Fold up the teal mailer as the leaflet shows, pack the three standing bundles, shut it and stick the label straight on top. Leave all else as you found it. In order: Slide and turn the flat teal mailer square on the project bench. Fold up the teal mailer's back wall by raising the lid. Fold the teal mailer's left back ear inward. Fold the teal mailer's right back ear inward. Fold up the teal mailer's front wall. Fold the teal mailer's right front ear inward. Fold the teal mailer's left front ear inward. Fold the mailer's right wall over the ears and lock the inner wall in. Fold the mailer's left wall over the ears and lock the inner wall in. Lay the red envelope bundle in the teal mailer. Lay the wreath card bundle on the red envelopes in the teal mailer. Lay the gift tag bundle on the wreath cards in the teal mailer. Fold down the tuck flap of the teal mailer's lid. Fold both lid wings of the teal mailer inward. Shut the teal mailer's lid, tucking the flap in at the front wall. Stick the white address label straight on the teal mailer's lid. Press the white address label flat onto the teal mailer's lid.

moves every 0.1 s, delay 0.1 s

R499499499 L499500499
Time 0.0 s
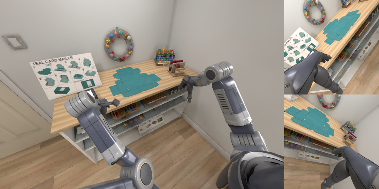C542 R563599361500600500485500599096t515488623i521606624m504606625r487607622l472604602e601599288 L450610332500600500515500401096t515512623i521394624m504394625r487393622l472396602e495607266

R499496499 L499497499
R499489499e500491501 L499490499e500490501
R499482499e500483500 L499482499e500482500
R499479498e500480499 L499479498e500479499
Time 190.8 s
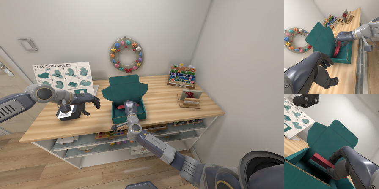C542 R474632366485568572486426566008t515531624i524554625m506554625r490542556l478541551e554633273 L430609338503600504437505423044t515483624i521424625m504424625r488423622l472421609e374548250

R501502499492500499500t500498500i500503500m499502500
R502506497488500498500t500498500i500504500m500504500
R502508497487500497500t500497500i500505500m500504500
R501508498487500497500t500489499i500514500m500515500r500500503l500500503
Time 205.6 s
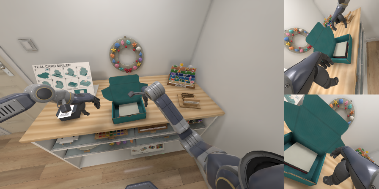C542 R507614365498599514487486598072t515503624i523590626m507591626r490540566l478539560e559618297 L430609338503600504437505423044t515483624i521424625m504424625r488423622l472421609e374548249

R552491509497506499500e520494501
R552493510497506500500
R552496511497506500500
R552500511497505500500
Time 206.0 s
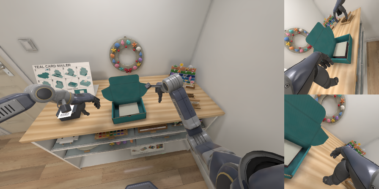C542 R529610370499600509496491600072t515503624i523590626m507591626r490540566l478539560e567616297 L430609338503600504437505423044t515483624i521424625m504424625r488423622l472421609e374548249

R551502511498504500500
R551504511498504499500
R551506512498504499500
R551506512499504500500e518495496
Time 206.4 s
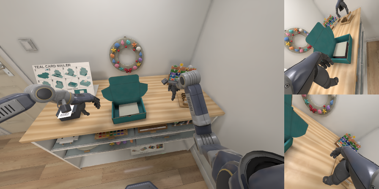C542 R552611375500600505503495600072t515503624i523590626m507591626r490540566l478539560e574615295 L430609338503600504437505423044t515483624i521424625m504424625r488423622l472421609e374548249

R551507511499504500500
R551507512498504500500
R547506511498504500500
R529503506
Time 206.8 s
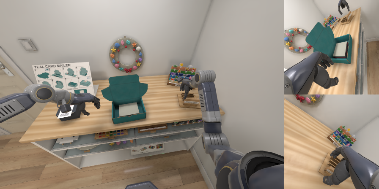C542 R575614381500600502509498600072t515503624i523590626m507591626r490540566l478539560e581613294 L430609338503600504437505423044t515483624i521424625m504424625r488423622l472421609e374548249

hold
R500499499
hold
hold
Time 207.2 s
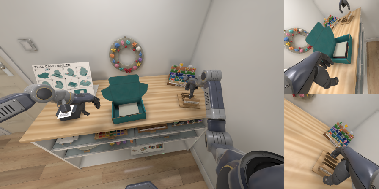C542 R582615382500600501511499599072t515503624i523590626m507591626r490540566l478539560e582611295 L430609338503600504437505423044t515483624i521424625m504424625r488423622l472421609e374548249

hold
R499499499
R498499499
hold
hold
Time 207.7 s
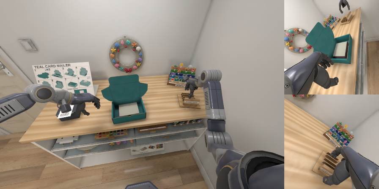C542 R582615382500600501511499599072t515503624i523590626m507591626r490540566l478539560e582611295 L430609338503600504437505423044t515483624i521424625m504424625r488423622l472421609e374548249

hold
R507502500t500504500i500497500m499496500
R513505501t500505500i500496500
R515506501m500495500
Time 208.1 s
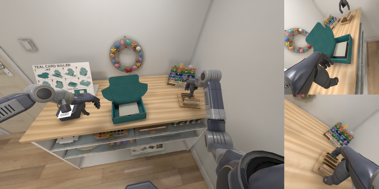C542 R583616383501600501511499599071t515504624i523589626m507590626r490540566l478539560e583611294 L430609338503600504437505423044t515483624i521424625m504424625r488423622l472421609e374548249

R515505500t500505500i500496500m500495500
R515505501t500504500i500496500m500495500
R514506501t500504500i500496500m500495500
R513507501t500504500i500496500m500494500
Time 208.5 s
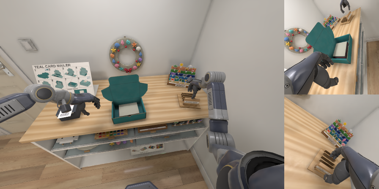C542 R589618383500600501511499599059t515510624i523584626m506583626r490540566l478539560e584611293 L430609338503600504437505423044t515483624i521424625m504424625r488423622l472421609e374548249

R513508501t500504500i500495500m500494500
R510511500t500504500i500495500m500494499
R507513500t500504500i500495500m500494500
R503514499t500504500i500494500m500494500
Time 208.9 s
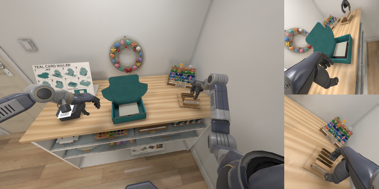C542 R594622384500600501511499599048t515514624i523579626m506576626r490540566l478539560e585612292 L430609338503600504437505423044t515483624i521424625m504424625r488423622l472421609e374548249

R501514499t500504500i500494500m500495500
R500515499t500504500i500494500m500494500
R500516499t500504500i500494500m500494500
R500513499t500504500i500494500m500494500
